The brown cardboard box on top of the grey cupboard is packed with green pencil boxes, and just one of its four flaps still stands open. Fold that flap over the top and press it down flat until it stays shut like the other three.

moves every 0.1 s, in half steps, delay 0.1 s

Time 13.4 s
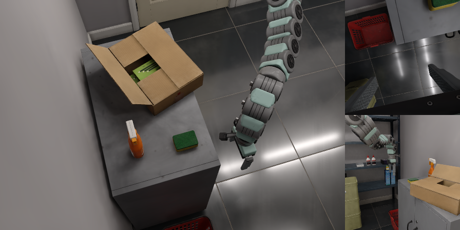C563 R559815366500600500472500596110e583734414

hold
R489496520500506500500
R472488553498516501500
R462484579495524503500
R461484591497528503500
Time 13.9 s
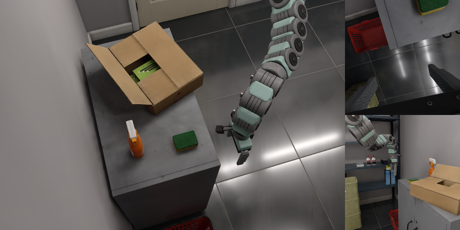C563 R555814372499600498479502598110e587735416

R458480593497526505500
R460478595496526507500
R461480598497526505500
R462478596497524505500e513520524
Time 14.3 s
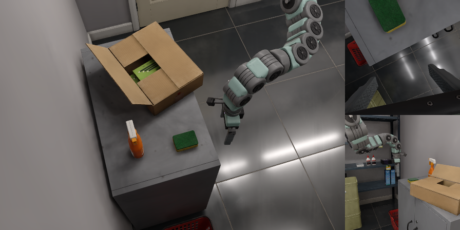C563 R547809392496600493498507600110e597737422

R458474595496524507500e504520526
R454470592496524509500e500500523
R450472593496524507500e490494524
R446470592496526507500e478494523
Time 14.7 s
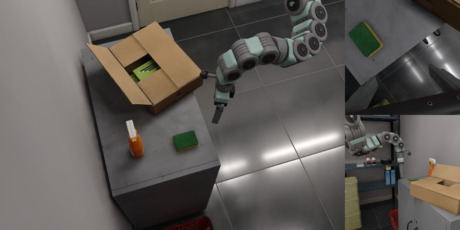C563 R538804411490599489515512598110e599739427

R440468590496526509500e467496525
R434470583494526509500e456496526
R423470576494526509500e444494527
R411472567494526509500
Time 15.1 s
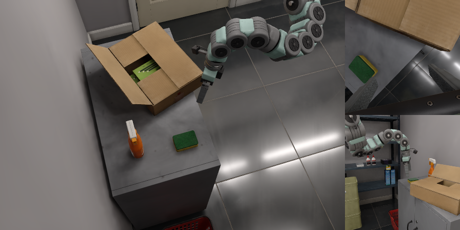C563 R525798429482597487532519593110e592738433

R400474555494524507500
R394478544492524506500
R389478532490522506500
R389484524490522506500
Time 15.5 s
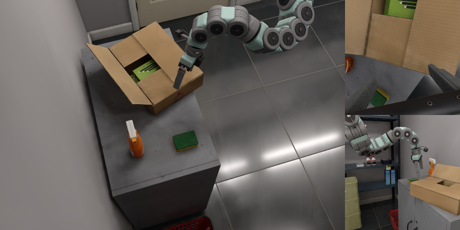C563 R503793440475596486547525585110e576736439

R384484519491520504500
R385482515491520504500
R384480512489520501500
R387480507487518501500
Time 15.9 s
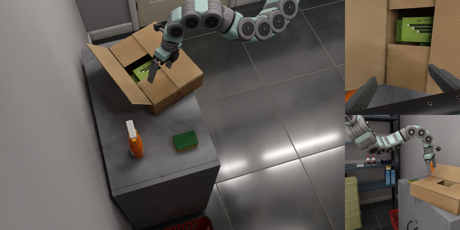C563 R480790443472595485559529575110e556733449

R389478507488516499500
R397480507488516499500
R405480507488516499500e404464579
R410480504488516499500e410458562
